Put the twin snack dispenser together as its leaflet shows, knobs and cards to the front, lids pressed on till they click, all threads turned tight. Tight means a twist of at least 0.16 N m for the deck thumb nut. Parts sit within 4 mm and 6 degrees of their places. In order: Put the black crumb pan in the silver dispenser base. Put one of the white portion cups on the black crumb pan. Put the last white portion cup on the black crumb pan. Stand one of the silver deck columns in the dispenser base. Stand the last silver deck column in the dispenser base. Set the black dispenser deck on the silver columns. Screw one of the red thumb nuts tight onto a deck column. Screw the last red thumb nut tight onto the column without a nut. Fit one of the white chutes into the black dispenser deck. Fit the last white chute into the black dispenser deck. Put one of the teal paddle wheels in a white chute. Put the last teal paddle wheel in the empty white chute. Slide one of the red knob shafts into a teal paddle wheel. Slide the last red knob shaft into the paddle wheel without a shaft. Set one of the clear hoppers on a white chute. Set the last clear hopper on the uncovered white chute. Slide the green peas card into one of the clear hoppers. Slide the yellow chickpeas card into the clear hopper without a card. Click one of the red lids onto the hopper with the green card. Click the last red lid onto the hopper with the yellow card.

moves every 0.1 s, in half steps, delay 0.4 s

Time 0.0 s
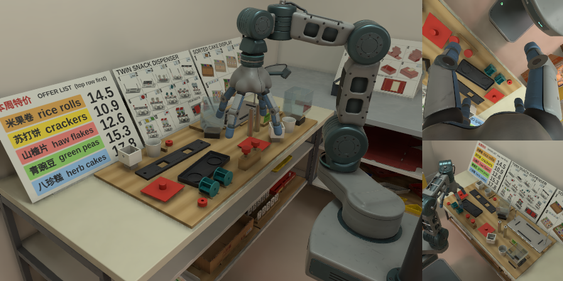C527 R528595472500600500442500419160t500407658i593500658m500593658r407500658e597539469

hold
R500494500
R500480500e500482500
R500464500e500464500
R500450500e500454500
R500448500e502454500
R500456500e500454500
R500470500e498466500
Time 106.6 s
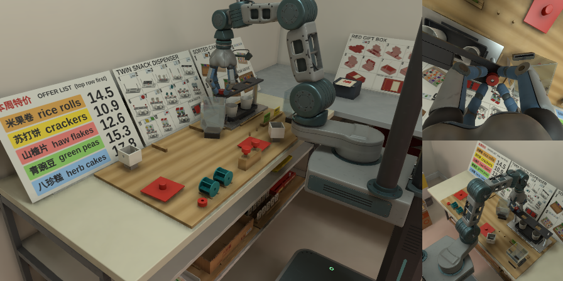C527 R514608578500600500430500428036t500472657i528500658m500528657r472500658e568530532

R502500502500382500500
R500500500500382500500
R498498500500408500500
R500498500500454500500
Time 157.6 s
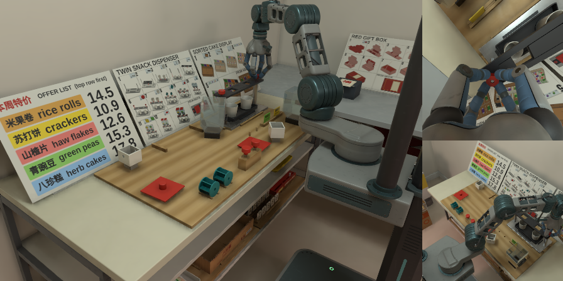C527 R555608633500600500423500564020t500481656i519500656m500520656r480500656e580539565

R502498498500616502500
R502498498500618502500
R502498498500618500500
R502498498500616500500
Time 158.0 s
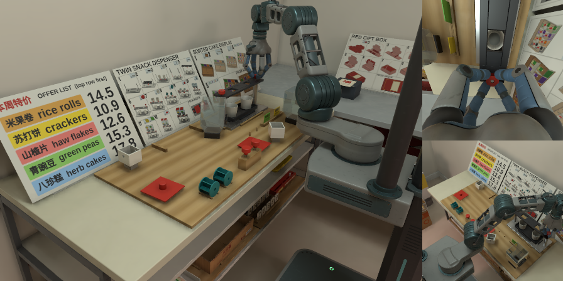C527 R554608633500600500498500600020t500481656i519500656m500520656r480500656e578541565

R502498498500616500500
R502498498500616500500
R502498498500618500500
R502498498500618500500
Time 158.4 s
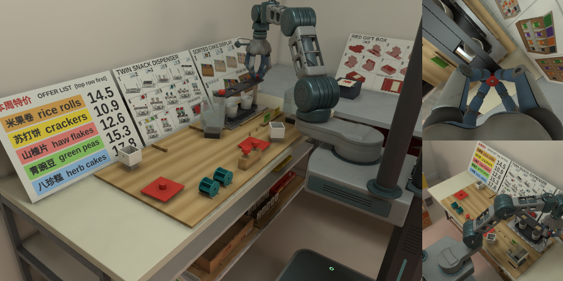C527 R555608633500600500575500566020t500481656i519500656m500520656r480500656e577542565

R500498498500616500500
R500498498500616500500
R500498498500616500500
R500498498500608500500
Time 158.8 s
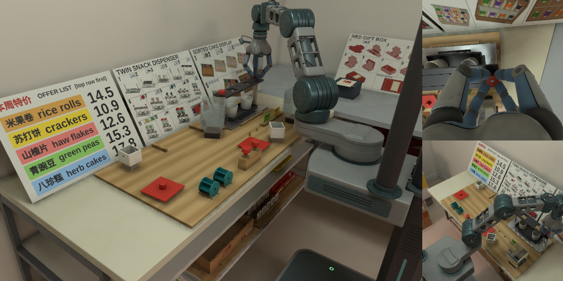C527 R555608634500600500599500486020t500480656i519500656m500519656r480500656e576543564

R500498498500570500500
hold
hold
hold
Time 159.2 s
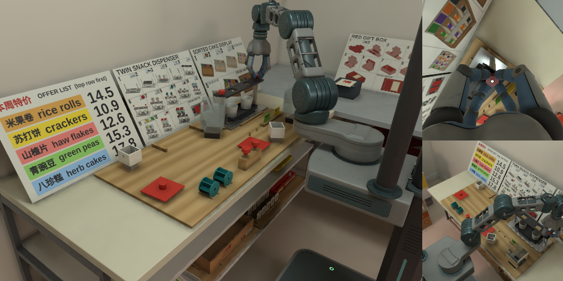C527 R555608633500600500556500417020t500480656i519500656m500519656r480500656e575544564

Rt500507497i489500495m500489495r512500495
R500498498500490500500t500499500i499500500m500499500r499500500
R500498500500450500500t500498500i502500500m500502500r498500500
R500498500500408500500t500496500i504500500m500504500r496500500
R500500500500388500500i504500499m500504499
